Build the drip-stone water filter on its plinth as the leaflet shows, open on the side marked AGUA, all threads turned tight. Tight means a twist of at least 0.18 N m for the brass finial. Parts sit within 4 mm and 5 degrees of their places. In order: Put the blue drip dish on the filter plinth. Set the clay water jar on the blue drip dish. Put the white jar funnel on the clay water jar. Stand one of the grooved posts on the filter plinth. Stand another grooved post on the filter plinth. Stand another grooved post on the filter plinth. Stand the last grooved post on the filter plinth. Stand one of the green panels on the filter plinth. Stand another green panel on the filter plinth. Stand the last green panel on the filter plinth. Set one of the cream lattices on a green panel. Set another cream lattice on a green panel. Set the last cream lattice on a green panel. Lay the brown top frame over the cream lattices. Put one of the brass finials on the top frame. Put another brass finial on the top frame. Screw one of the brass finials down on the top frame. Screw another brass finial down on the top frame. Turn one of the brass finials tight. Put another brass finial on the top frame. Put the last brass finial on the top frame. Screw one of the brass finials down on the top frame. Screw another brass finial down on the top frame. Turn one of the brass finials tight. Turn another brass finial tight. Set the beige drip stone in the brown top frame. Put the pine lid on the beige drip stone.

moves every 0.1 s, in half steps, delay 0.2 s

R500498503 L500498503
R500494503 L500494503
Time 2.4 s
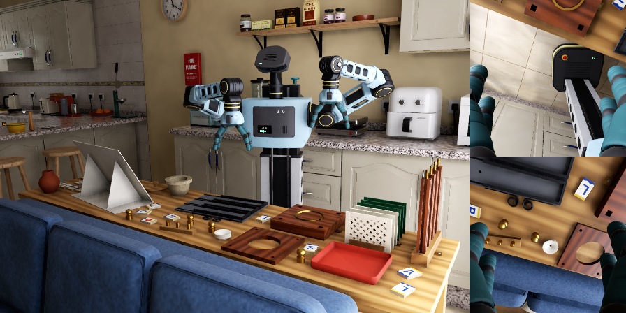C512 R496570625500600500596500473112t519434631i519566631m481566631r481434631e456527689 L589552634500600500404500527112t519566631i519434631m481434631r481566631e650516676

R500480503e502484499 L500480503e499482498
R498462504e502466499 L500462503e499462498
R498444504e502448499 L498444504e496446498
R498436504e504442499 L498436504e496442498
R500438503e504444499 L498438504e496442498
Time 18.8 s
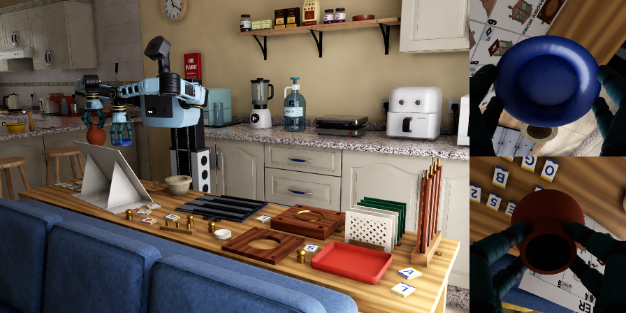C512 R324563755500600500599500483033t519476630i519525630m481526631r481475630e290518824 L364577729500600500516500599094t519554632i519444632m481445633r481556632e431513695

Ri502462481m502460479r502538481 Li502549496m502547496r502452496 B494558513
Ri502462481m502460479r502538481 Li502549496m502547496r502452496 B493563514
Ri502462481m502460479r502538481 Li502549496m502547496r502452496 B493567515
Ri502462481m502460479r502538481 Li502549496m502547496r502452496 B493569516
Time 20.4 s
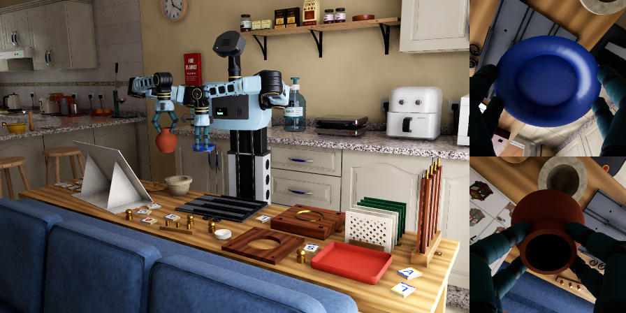C512 R420563702500600500600500498033t519476630i519525630m481526631r481475630e376518765 L463578682500600500502500600094t519554632i519444632m481445633r481556632e535513659

Ri502462481m502460478r502538480 Li502549496m502547496r502452496 B503507502
Ri502462481m502460479r502538480 Li502549496m502547496r502452496 B506515504
Ri502462481m502460479r502538480 Li502549496m502547496r502452496 B510524506
Ri502462481m502460479r502538480 Li502549496m502547496r502452496 B513533508
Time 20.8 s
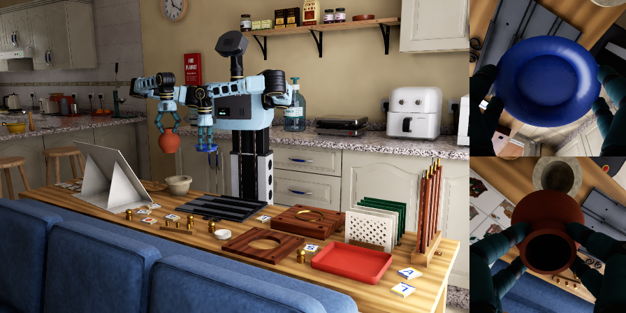C512 R423563701500600500600500499033t519476630i519525630m481526630r481475630e380518762 L467577681500600500501500600094t519554632i519444632m481445633r481556632e539513657

Ri502462481m502460479r502538480 Li502549496m502547496r502452496 B517542511
Ri502462481m502460479r502538480 Li502549496m502547496r502452496 B519549513
Ri502462481m502460479r502538480 Li502549496m502547496r502452496 B521554514
Ri502462481m502460479r502538480 Li502549496m502547496r502452496 B523559515
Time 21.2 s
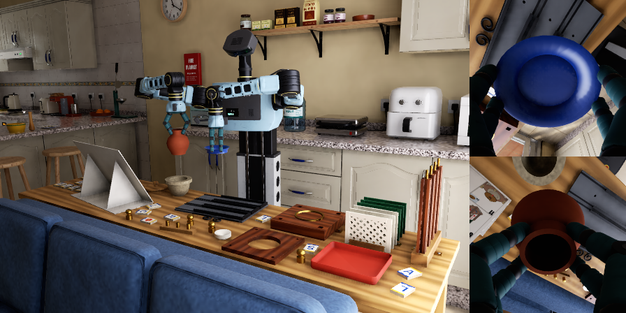C512 R438563685500600500600500502033t519476630i519525630m481526630r481475630e391518748 L481578667500600500498500600094t519554632i519444632m481445633r481556632e552513648

Ri502462481m502460478r502538480 Li502549496m502547496r502452496 B524563517
Ri502462481m502460478r502538480 Li502549496m502547496r502452496 B525565518
Ri502462481m502460478r502538480 Li502549496m502547496r502452496 B525566517
Ri502462481m502460478r502538480 Li502549496m502547496r502452496 B525565517
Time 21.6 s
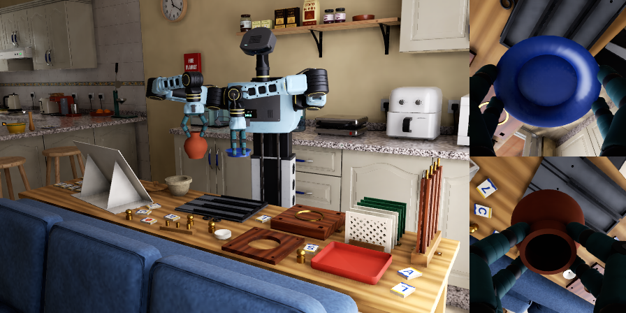C512 R457563666500600500600500506033t519476630i519525630m481526630r481475630e410518725 L501578649500600500494500600094t519554632i519444632m481445633r481556632e575513631

Ri502462481m502460478r502538480 Li502549496m502547496r502452496 B524563517
Ri502462481m502460478r502538480 Li502549496m502547496r502452496 B523560516
Ri502462481m502460478r502538480 Li502549496m502547496r502452496 B522556514
Ri502462481m502460478r502538480 Li502549496m503547496r502452496 B520550513
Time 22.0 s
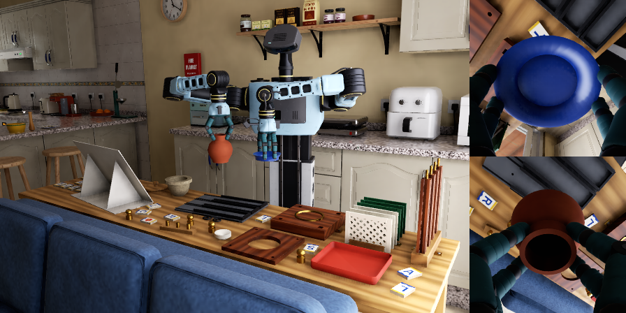C512 R486563639500600500599500512033t519476630i519525630m481526630r481475630e433518699 L532578625500600500488500599094t519554632i519444632m481445633r481556632e603513614

Ri502462481m502460478r502538480 Li503549496m503547496r503452496 B517543512
Ri502462481m502460478r502538480 Li503549496m503547496r503452496 B514536509
Ri502462481m502460478r502538480 Li503549496m503547496r503452496 B511527507
Ri502462481m502460478r502538480 Li503549496m503547496r503452496 B507518505
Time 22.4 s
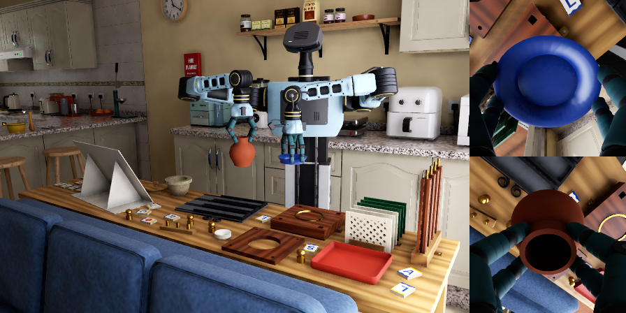C512 R507563623500600500599500515033t519476630i519525630m481526630r481475630e451518679 L552578610500600500484500599094t519554632i519444632m481445633r481556632e625513601

Ri502462481m502460478r502538480 Li503549496m503546496r503452496 B503509503
Ri503462481m502460478r502538480 Li503549496m503546496r503452496
Rt499522492i503462481m502460478r502538480 Li503549496m503546496r503452496
Ri503462481m502460478r503538480 Li503549496m503547496r503452496
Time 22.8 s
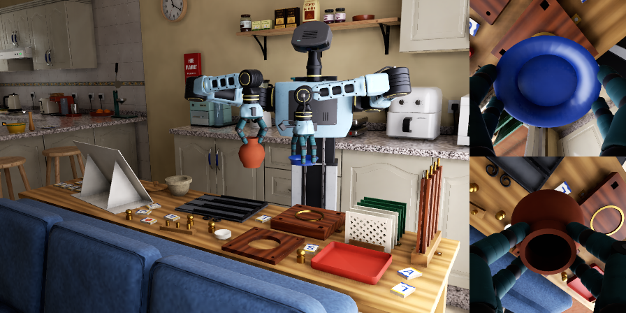C512 R513563618500600500599500517033t519476630i519525630m481526630r481475630e459518672 L559578606500600500483500599094t519554632i519444632m481445633r481556632e634513596

Ri503462481m502460478r503538480 Li503549496m503546496r503452496
Ri503462481m502460478r503538480 Li503549496m503546496r503452496
Ri503462481m503460478r503538480 Li503549496m503546496r503452496
Ri503462481m503460478r503538480 Li503549496m503546496r503452496
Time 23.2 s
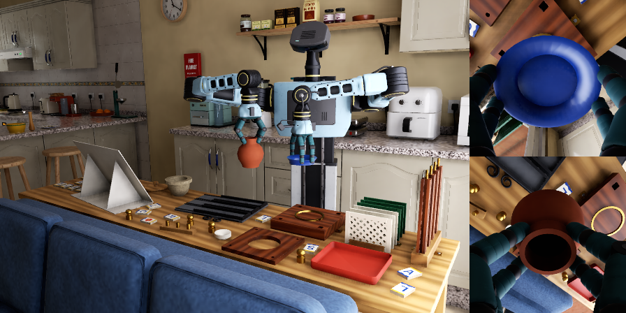C512 R512563618500600500599500517033t519476630i519525630m481526630r481475630e459518672 L558578607500600500483500599094t519554632i519444632m481445633r481556632e634513596

Ri503462481m503460478r503538480 Li503549496m503546496r503452496
Ri503462481m503460478r503538480 Li503549496m503546496r503452496
Ri503462481m503460478r503538480 Li503549496m503546496r503452496
Ri503462481m503460478r503538480 Li503549496m503546496r503452496
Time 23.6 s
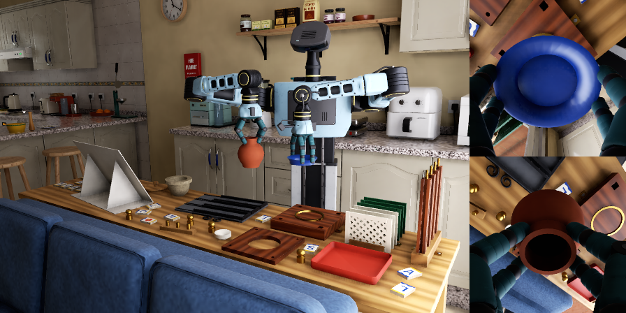C512 R513563618500600500599500517033t519476630i519525630m481526630r481475630e459518672 L558578606500600500483500599094t519554632i519444632m481445633r481556632e634513596

Ri503462481m503460478r503538480 Li503549496m503546496r503452496
Ri503462481m503460478r503538480 Li503549496m503546496r503452496
R511504498i503462481m503460478r503538480 L507516502i503549496m503546496r503452496
R522514492i503462481m503460478r503538480 L514540501i503549496m503546496r503452496
R537526481i503462481m503460478r503538480 L523572499i503549496m503546496r503452496
R552538474i503462481m503460478r503538480 L529600496i503549496m503546496r503452496
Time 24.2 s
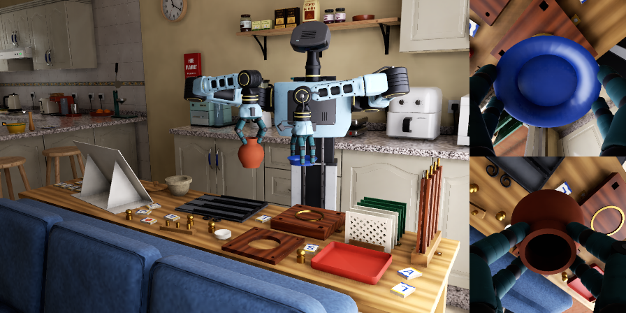C512 R513563618500600500599500517033t519476630i519525630m481526630r481475630e459518672 L559579606500600500483500599094t519554632i519444632m481445633r481556632e634514596

R554540474i503462481m503460478r503538480 L530618495i503549496m503546496r503452496
R548534477i503462481m503460478r503538480 L529626496i503549496m503546496r503452496e506554492
R532522485i503462481m503460478r503538480 L523626499i503549496m503546496r503452496e498556494
Ri503462481m503460478r503538480 L517626501i503549496m503546496r503452496e489556496
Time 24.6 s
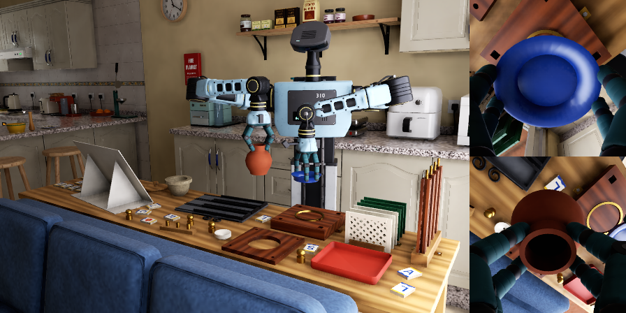C512 R520569614500600500599500517033t519476630i519525630m481526630r481475630e462518664 L562593606500600500483500599094t519554632i519444632m481445633r481556632e636521595

Ri503462481m503460478r503538480 L511610504i503549496m503546496r503452496
Ri503462481m503460478r503538480 L508590503i503549496m503546496r503452496
Ri503462481m503460478r503538480 L505558503i503549496m503546496r503452496
Ri503462481m503460478r503538480 Li503549496m503546496r503452496
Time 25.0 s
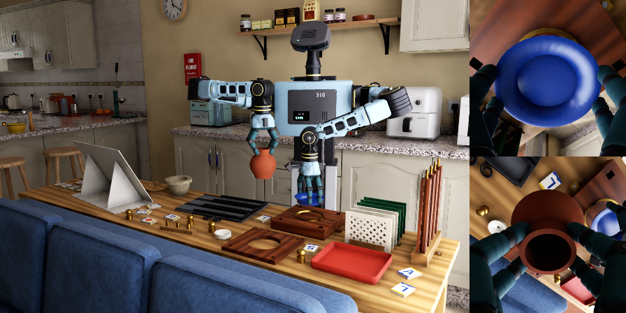C512 R523572612500600500599500517033t519476630i519525630m481526630r481475630e464518660 L565614605501600500483500599094t519554632i519444632m481445633r481556632e635530594

R504496502i503462481m503460478r503538480 Li503549496m503546496r503452496
Ri503462481m503460478r503538480 L501500502i503549496m503546496r503452496
Ri503462481m503460478r503538480 Li503549496m503546496r503452496
Ri503462481m503460478r503538480 Li503549496m503546496r503452496
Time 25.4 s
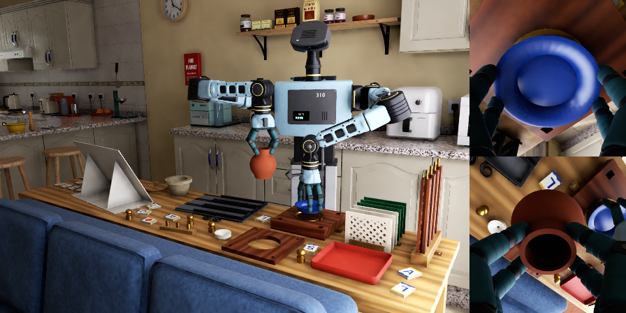C512 R523572612500600500599500517033t519476630i519525630m481526630r481475630e464518660 L566622605500600500483500599094t519554632i519444632m481445633r481556632e634534594

Ri503462481m503460478r503538480 Li503549496m503546496r503452496
Ri503462481m503460478r503538480 Li503549496m503546496r503452496
Ri503462481m503460478r503538480 L501498502t498470500i503549496m503546496r503452496
Ri503462481m503460478r503538480 L500498500i503549496m503546496r503452496
Ri503462481m503460478r503538480 Li503549496m503546496r503452496
Ri503462481m503460478r503538480 Li503549496m503546496r503452496
Ri503462481m503460478r503538480 Li503549496m503546496r503452496
Ri503462481m503460478r503538480 Li503549496m503546496r503452496
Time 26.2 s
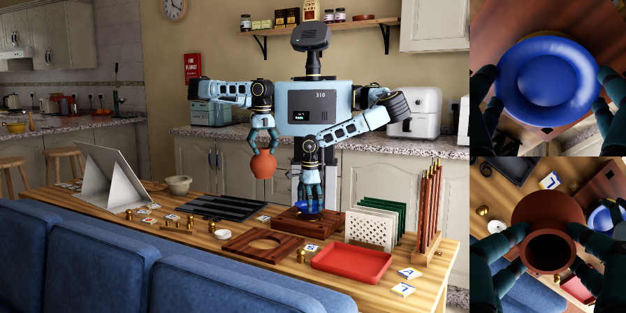C512 R524572612500600500599500517033t519476630i519525630m481526630r481475630e464518660 L565622605500600500483500599094t519554632i519444632m481445633r481556632e634534594

Ri503462481m503460478r503538480 Li503549496m503546496r503452496
Ri503462481m503460478r503538480 L503500503i503549496m503546496r503452496
Ri503462481m503460478r503539480 L503506503i503549496m503546496r503452496
Ri503462481m503460478r503539480 L504514502i503549496m503546496r503452496
Ri503462481m503460478r503538480 L504522502i503549496m503546496r503452496
Ri503462481m503460478r503538480 L504528502i503549496m503546496r503452496
Ri504462481m503460478r503539480 L503528503i503549496m503546496r503452496
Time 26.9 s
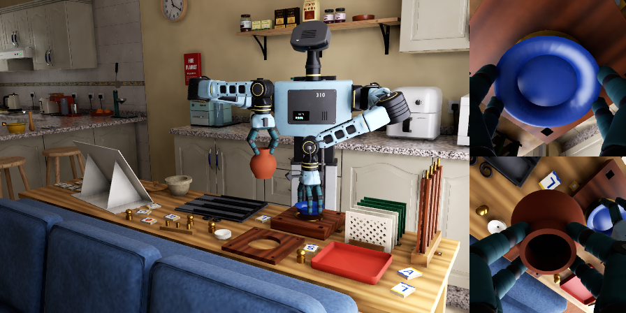C512 R524572612500600500599500517033t519476630i519525630m481526630r481475630e464518660 L565623605500600500483500599094t519554632i519444632m481445633r481556632e633535594

Ri504462481m503460478r503539480 L503522503i503549496m503546496r503452496
Ri504462481m503460478r504539480 L501512502i503549496m503546496r503452496
Rt498522493i504462481m503460478r504539480 Li503549496m503546496r503452496
Ri504462481m503460478r504539480 Li503549496m503546496r503452496
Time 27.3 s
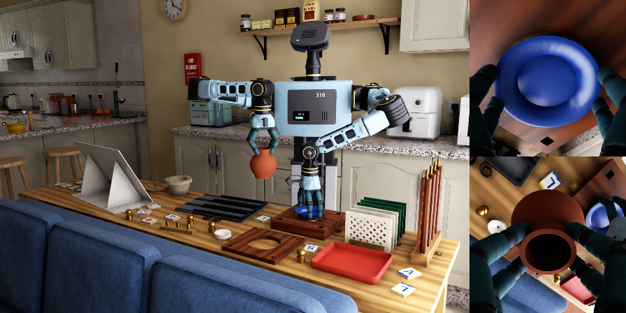C512 R524572612500600500599500517033t519476630i519525630m481526630r481475630e464518660 L566628605500600500483500599094t519554632i519444632m481445633r481556632e633537594

Ri504463481m503460478r504539479 L503500503i503549496m503546496r503452496
Rt499523492i504463481m504460478r504539480 Li503549496m503546496r503452496
Ri504463481m504460478r504539480 Li503549496m503546496r503452496
Ri504463481m504460478r504539480 Li503549496m503546496r503452496
Ri504463481m504460478r504539480 Lt499480502i502532501m502531501r502468501
Ri504463481m504460478r504539480 Lt500495501i501508501m501507501r501493501
Ri504463481m504460478r504539480 Lt500502500i500499500m500499500r500502500
Ri504463481m504460478r504539480 Lt500503500i500497500m500497500r500503500
Ri504463481m504460478r504539480 Lt500506501i500495501m500495501r500505501
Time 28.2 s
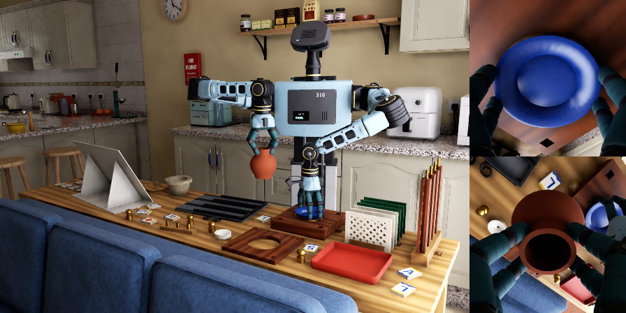C512 R524572612500600500599500517034t519475630i519525630m481526630r481475630e464518660 L565628605500600500483500599095t519555632i519443632m481444632r481556632e633538594

Ri504463481m504460478r504539480 Lt500507500i500494500m500493500r500507500
Ri504463481m504460478r504539480 Lt500505499m500495499r500504499
Ri504463481m504460478r504539480 Li500498499m500498499r500502499
Ri504463481m504460478r504539480 L501494502t500501499
Ri504463481m504460478r504539480 L501474502
R508500501i504463481m504460478r504539480 L509452498
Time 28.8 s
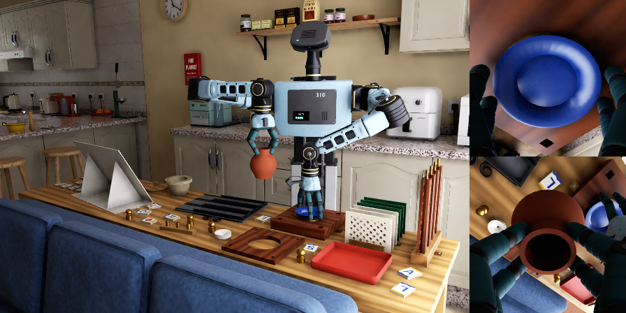C512 R524572612500600500599500517034t519475630i519525630m481526630r481475630e464518660 L566628605500600500483500599112t519564632i519436632m481436632r481564632e633538594

R527510498i504463481m504460478r504539480 L529434491e536458496
R553522494i504463481m504460478r504539480 L551428482e564448498
R580534489i504463481m504460478r504539479 L577430473e582450503
R600542485i504463481m504460478r504539479 L595436466e604456510
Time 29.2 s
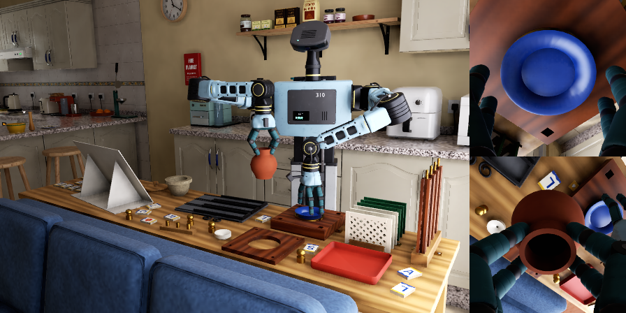C512 R525573612500600500599500517034t519475630i519525630m481526630r481475630e465518659 L567622605500600500483500599112t519564631i519436631m481436632r481564632e635534594

R612548483i504463481m504460478r504539480 L606442461e615462520
R616550484i504463481m504460478r504539480 L609446461e614468528
R616552484i504463482m504460478r504539480 L609448461e612472538
R613554484i504463482m504460478r504539480 L602450462
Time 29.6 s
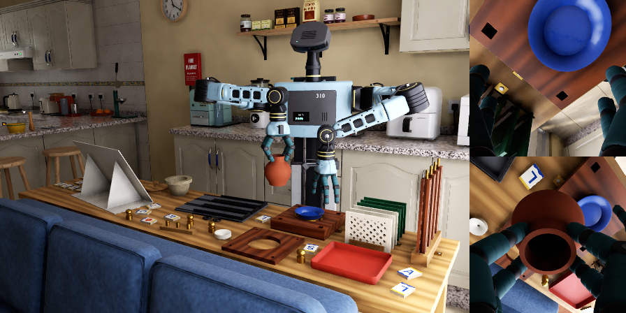C512 R537578610499600500599500517034t519475630i519525630m481526630r481475630e473519647 L578612600499600500483500599112t519564631i519436631m481436632r481564632e652526595

R606562485i504463481m504460478r504539479 L587456469
R592566487i504463481m504460478r504539479 L567466477
R563566493i504463482m504460478r504539480 L539480487
R533554498i504463482m504460478r504539480
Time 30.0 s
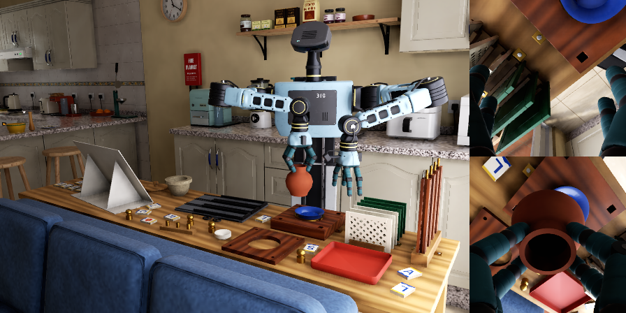C512 R558589606499600500599501517034t519475630i519525630m481526630r481475630e488523634 L598603593499600500483500599112t519564631i519436631m481436632r481564632e670522602

R510534502i504463482m504460478r504539480
Ri504463481m504460478r504539479
Ri504463482m504460478r504539480
Ri504463482m504460478r504539480
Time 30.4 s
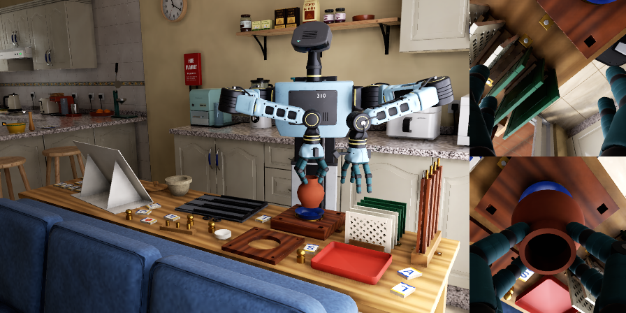C512 R566598605499600500599501517034t519475630i519525630m481526630r481475630e496528630 L603600591499600500483500599112t519564631i519436631m481436632r481564632e674522605

Ri504463482m504460478r504539480
Ri504463482m504460478r504539480
R498498501i504463482m504460478r504539480
Ri504463482m504460478r504539480
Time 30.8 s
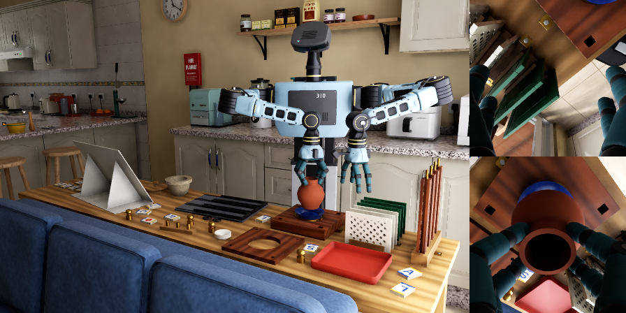C512 R566600605500600500599500517034t519475630i519525630m481526630r481475630e496528630 L603600591500600500483500599112t519564631i519436631m481436632r481564632e674522605

Ri504463482m504460478r504539480 L497498503
Ri504463482m504460478r504539480
Ri504463482m504460478r504539480
Ri504463482m504460478r504539480
Ri504463482m504460478r504539480
Ri504463482m504460478r504539480
Ri504463482m504460478r504539480
R498504504i504463482m504460478r504539480
R495514507i504463482m504460478r504539480
R494526508i504463482m504460478r504539480
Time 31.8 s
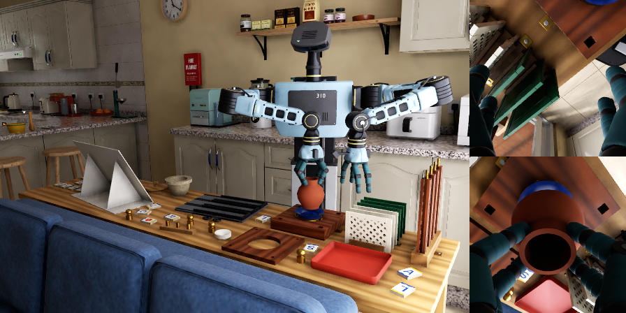C512 R566600605500600500599500517034t519475630i519525630m481526630r481475630e496528630 L603600591500600500483500599112t519564631i519436631m481436632r481564632e674522605

R494532505i504463482m504460478r504539480
R495532504i504463482m504460478r504539480
R497528503i504463482m504460478r504539480
R500520503i504463482m504460478r504539480
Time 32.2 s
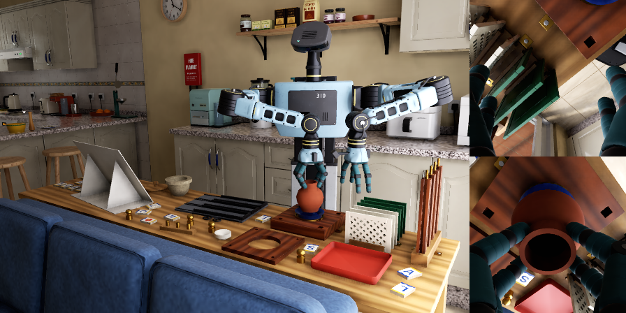C512 R566603606500600500599500517034t519475630i519525630m481526630r481475630e495530630 L603600591500600500483500599112t519564631i519436631m481436632r481564632e674522605

Ri504463482m504460478r504539480
Ri504463482m504460478r504539480
Ri504463482m504460478r504539480
Ri504463482m504460478r504539480
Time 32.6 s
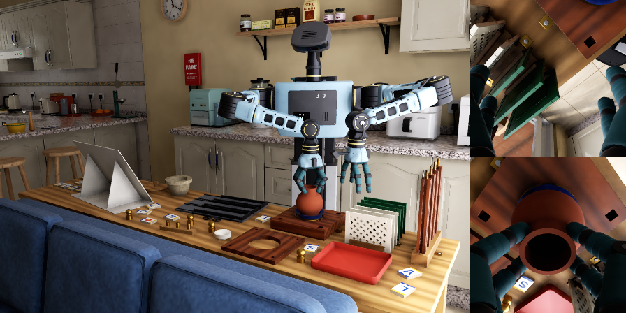C512 R565607606500600500599500517034t519475630i519525630m481526630r481475630e496532629 L603600591500600500483500599112t519564631i519436631m481436632r481564632e674522605

Ri504463482m504460478r504539480
Rt499515495i503474490m503472488r503527489
Rt500504499i501494498m501493498r501507498
Rt500499500i500502500m500502500r500499500
Rt500497500i500503500m500503500r500497500
Rt500494500i500506500m500506500r500494500
Rt500493500i500507500m500507500r500493500
Rt500494501i500506501m500505501
R500500503t500497501i500503501m500502501r500498501
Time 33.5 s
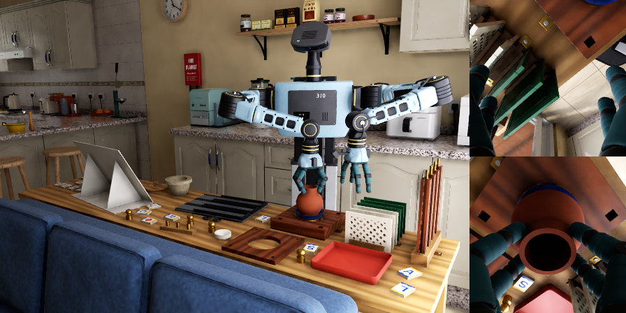C512 R565607606500600500599500517042t519471630i519529630m481530630r481471630e496532629 L602600591500600500483500599112t519564631i519436631m481436632r481564632e674522605

R500492503t500495501i500505501m500504501r500495501
R500470503i500504500
R496444501500498500500m500503500r500497500e491466505
R485424497500494500500
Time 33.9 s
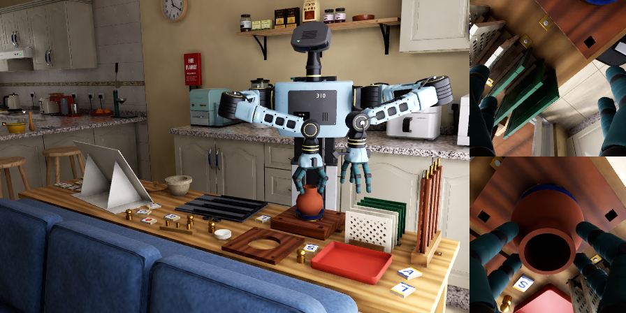C512 R566607606500600500599500517056t519463631i519536631m481536631r481464631e496532629 L603600591500600500483500599112t519564631i519436631m481436632r481564632e674522605

R467422492500490500500
R435446482500486500500
R404482475501482502500
R383516469501480502500
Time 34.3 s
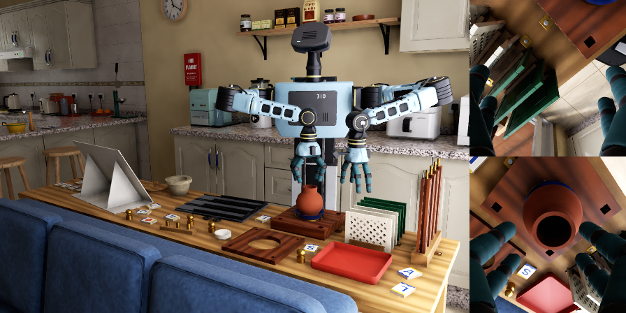C512 R562595605500600499598500520060t519462632i519538631m481538631r481462631e493526631 L603600591500600500483500599112t519564631i519436631m481436632r481564632e674522605

R376538467501478502500
R376548467500478500500
R378552466500478500500
R379554467500478500500
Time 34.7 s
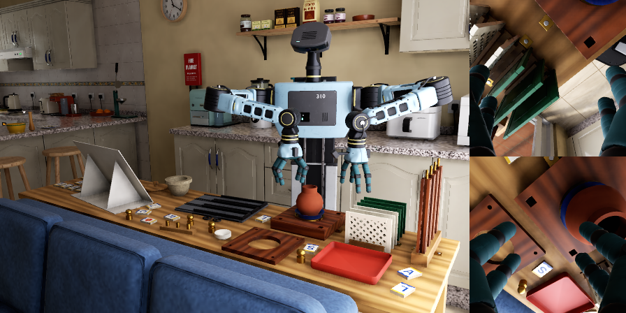C512 R546597600500600500595500530060t519462632i519538631m481538631r481462631e482526638 L602600591500600500483500599112t519564631i519436631m481436632r481564632e674522605

R379554467500478503500
R379554467498478501500e472516529
R378554466498478501500e478518527 Le499498498
R379554464498478501500
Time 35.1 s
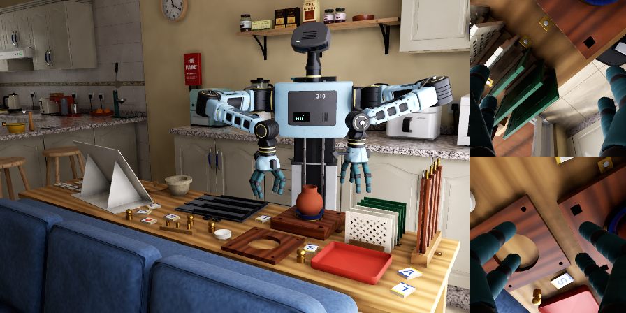C512 R524607593501600501590499544060t519462632i519538631m481538631r481462631e473531645 L602600591500600500483500599112t519564631i519436631m481436632r481564632e674522605

R378556466498480501500
R381554466498480501500
R385552467498480501500
R401544472498482501500
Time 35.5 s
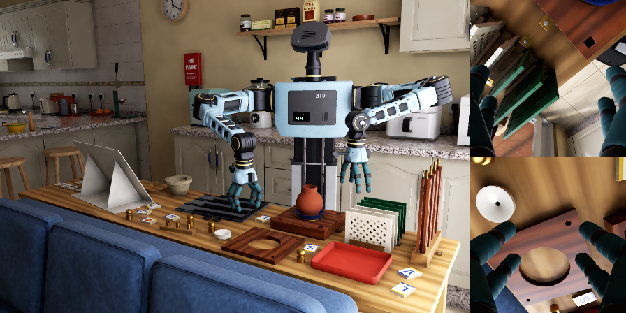C512 R503616586501600501584499555060t519462632i519538631m481538631r481462631e470534650 L602600591500600500483500599112t519564631i519436631m481436632r481564632e674522605

R424534479497486503500
R455518488
R480508496
R496500498498498501500
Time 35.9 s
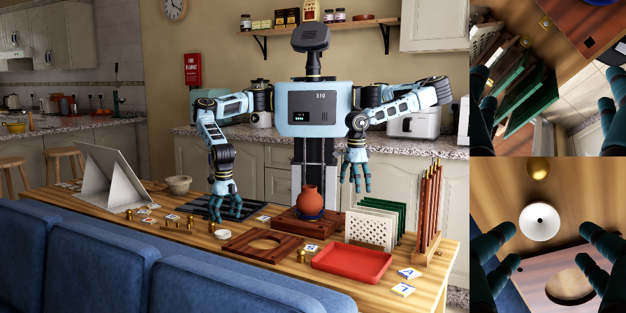C512 R487624582501600501578499563060t519462632i519538631m481538631r481462631e470539650 L602600591500600500483500599112t519564631i519436631m481436632r481564632e674522605

hold
hold
R501514502
R500532500
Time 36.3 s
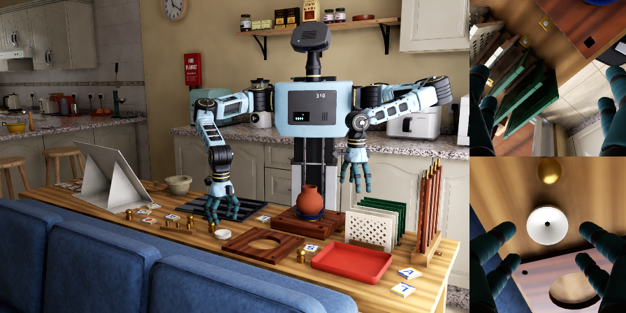C512 R486624581500600500577500564060t519462632i519538631m481538631r481462631e470539650 L602600591500600500483500599112t519564631i519436631m481436632r481564632e674522605

R500548500
R500556500
R501552502
R500546503498502501500
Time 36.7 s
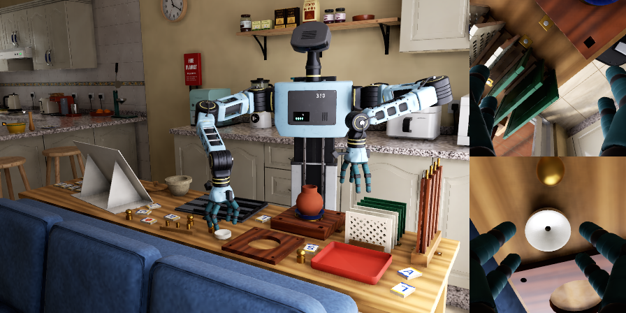C512 R486630581500600501577499564060t519462632i519538631m481538631r481462631e471542649 L602600591500600500483500599112t519564631i519436631m481436632r481564632e674522605

R503530503
hold
hold
Rt500505500i500494500m500494500r500506500
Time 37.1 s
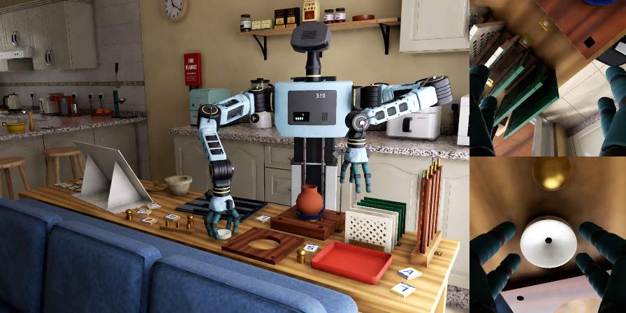C512 R486637581500600500578500563060t519462632i519538631m481538631r481462631e473546648 L602600591500600500483500599112t519564631i519436631m481436632r481564632e674522605

Rt500512500i500488500m500488500r500512500
R500500503t500512500i500488500m500488500r500512500
Rt500503499i500495499m500495499r500505499
Rt500511496i500481495m500481495r500518495
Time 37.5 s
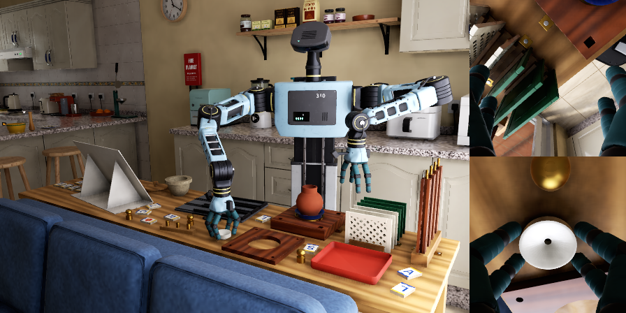C512 R486637581500600500578500563050t519467632i519533631m481533631r481467631e473546648 L602600591500600500483500599112t519564631i519436631m481436632r481564632e674522605

Rt499522492i500466487m500466487r500533487
Rt499528489i500459480m500459480r500542480
Rr500540480
Rt500525491i500461481m500461481r500539481
Rt500524491i500462482m500462481r500538482
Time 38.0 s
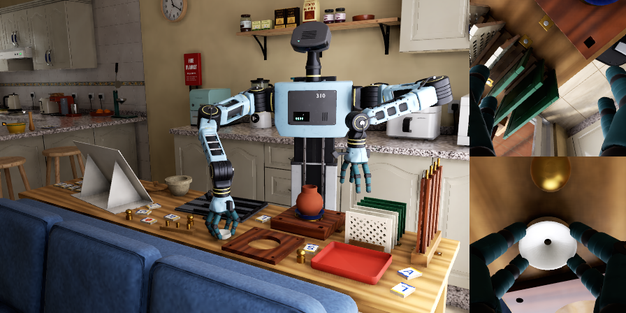C512 R486638581500600500578500563038t519473630i519528631m481527631r481473631e473546648 L602600591500600500483500599112t519564631i519436631m481436632r481564632e674522605

Rt499523492i500462483m500463482r500537483
hold
Ri500463483m500464483r500536483
hold
hold
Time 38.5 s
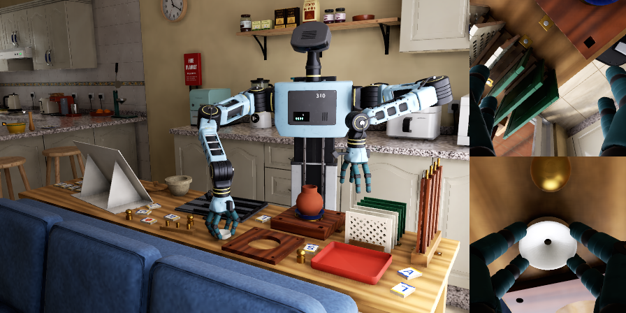C512 R486638581500600500578500563038t519474630i519528631m481527631r481473631e473546648 L602600591500600500483500599112t519564631i519436631m481436632r481564632e674522605

R498498501
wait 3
R504470502
R511442504499504498500
R533414511499510498500
R558402518500516500500e482446510
